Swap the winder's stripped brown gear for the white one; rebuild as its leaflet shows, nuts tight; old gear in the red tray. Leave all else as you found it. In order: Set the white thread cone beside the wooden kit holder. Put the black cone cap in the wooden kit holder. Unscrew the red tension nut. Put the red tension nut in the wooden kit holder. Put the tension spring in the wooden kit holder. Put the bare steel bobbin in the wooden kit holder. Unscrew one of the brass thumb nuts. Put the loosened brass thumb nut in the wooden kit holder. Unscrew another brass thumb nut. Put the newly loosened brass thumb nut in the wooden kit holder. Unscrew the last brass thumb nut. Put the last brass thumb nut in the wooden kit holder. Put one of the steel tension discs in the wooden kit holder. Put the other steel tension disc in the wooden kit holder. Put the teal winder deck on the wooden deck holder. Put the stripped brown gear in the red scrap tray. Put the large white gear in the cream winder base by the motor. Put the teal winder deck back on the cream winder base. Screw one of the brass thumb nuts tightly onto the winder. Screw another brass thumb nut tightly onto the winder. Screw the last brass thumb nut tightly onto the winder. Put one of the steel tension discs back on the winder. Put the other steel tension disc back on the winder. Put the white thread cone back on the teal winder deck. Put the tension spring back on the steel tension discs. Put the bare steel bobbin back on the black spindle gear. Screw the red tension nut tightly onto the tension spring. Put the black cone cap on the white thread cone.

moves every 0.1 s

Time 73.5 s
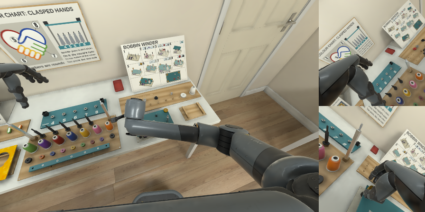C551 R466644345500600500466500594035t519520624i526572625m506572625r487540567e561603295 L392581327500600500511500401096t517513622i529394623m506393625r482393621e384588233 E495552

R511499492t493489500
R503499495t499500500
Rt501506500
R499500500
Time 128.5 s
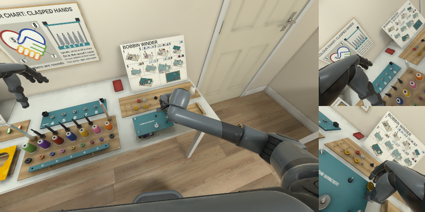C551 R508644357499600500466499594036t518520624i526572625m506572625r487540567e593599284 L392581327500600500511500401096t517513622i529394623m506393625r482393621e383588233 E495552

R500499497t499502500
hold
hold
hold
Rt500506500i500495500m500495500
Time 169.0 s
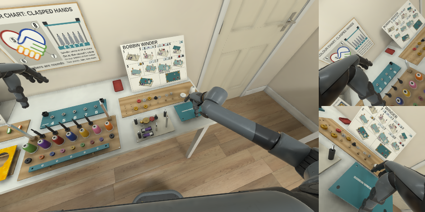C551 R546650366499600501466498594069t517488622i529603624m506544575r487540567e609593270 L392580327500600500511500401096t517513622i529394623m506393625r482393621e383588233 E495552

R470491491t500515502i499486499
R461489488t500511499i499490493e488509509
R456488486t500509494i500489486e485510511
R454487486t500510487i499490486
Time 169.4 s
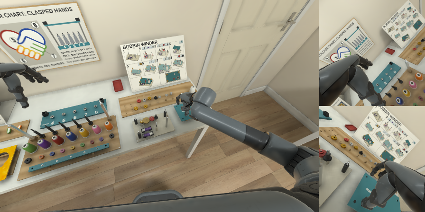C551 R530645361499600501466498594043t517504622i527583618m506544575r487540567e604597274 L392580327500600500511500401096t517513622i529394623m506393625r482393621e383588233 E495552

R454487486t500511485i500496493
R454487486t500509494i500498500
R455488486499500499500t500513500i499487495m500500498r500500498
R455488486t500501500i500499500m500499500r500499500
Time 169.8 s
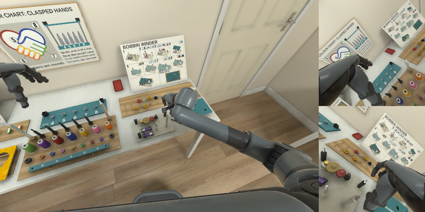C551 R510640354499600501466499594025t517517612i526574610m506544574r487540566e593603279 L392580327500600500511500401096t517513622i529394623m506393625r482393621e383588233 E495552

R454487486t501508495i500493496m500500498r500500498e471506517
R453488484t502493497i501507501m500500501r500500501e469505516
R457493486t500494498e469506513
R461505487e471507508
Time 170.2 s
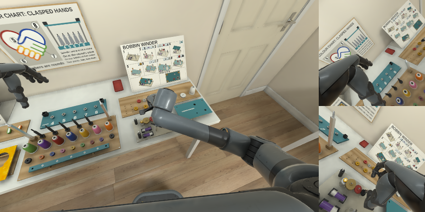C551 R491635347500600500466500594025t518518608i527575609m506544574r487540566e580606286 L392581327500600500511500401096t517513622i529394623m506393625r482393621e383588233 E495552

R472516491
R487523496
R497520499
R501510499
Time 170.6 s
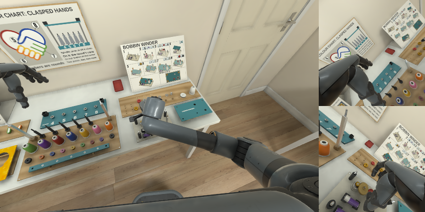C551 R483643345500600500466500594029t517515608i527577609m506544575r487540567e574608285 L392581327500600500511500401096t517513622i529394623m506393625r482393621e383588233 E495552

hold
hold
hold
hold
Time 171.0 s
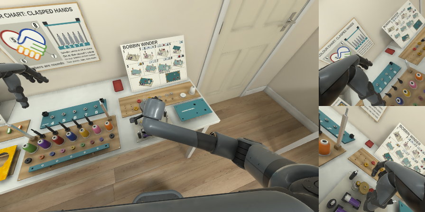C551 R483644345499600500466500594029t517515608i527577609m506544575r487540567e574608285 L392581327500600500511500401096t517513622i529394623m506393625r482393621e383588233 E495552

hold
R500509500
R500518500
R500521500
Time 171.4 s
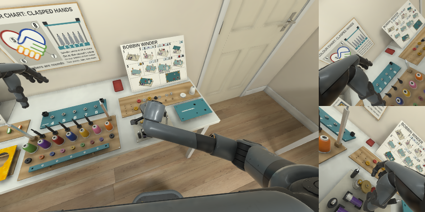C551 R483649345500600500466500594029t517515608i527577609m506544575r487540567e574609284 L392580327500600500511500401096t517513622i529394623m506393625r482393621e383588233 E495552

R500519500
R500515500
R500511500
R500506500
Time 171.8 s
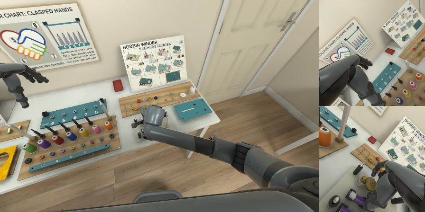C551 R483655345499600500466500594029t517515608i527577609m506544575r487540567e574610282 L392580327500600500511500401096t517513622i529394623m506393625r482393621e383588233 E495552

hold
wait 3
Rt500505500i499495500
hold
Ri499495500
